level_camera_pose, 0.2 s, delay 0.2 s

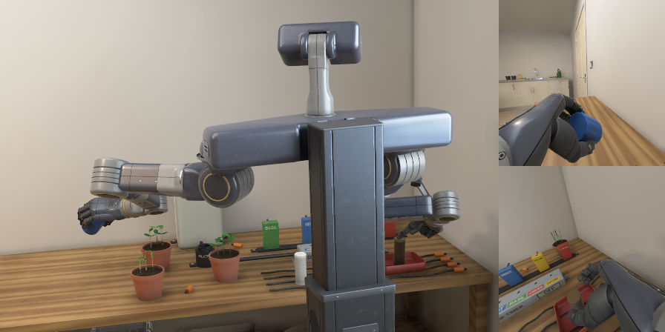R 420 637 1920, -59 67 46, 61 0 79, 54, tips 15 12 124, 24 80 126, 6 81 125, -10 42 58, -22 40 54. L -489 581 2006, -50 66 56, 86 45 23, 47, tips 15 -17 124, 21 -78 125, 4 -79 125, -13 -71 121, -28 -73 109. Base. Camera 754, -1 21 98, 100 5 0
R605659730441567546561500579054t500500500i500500500m500500500r500500500l500500500 L378645752450566556586545523047t500500500i500500500m500500500r500500500l500500500 B500500500

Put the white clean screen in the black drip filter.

R589653734432566532542500591087t500483500i500517500m500517500r500499506l501499505 L378645752450566556586545523032t503465490i499519496m501515496
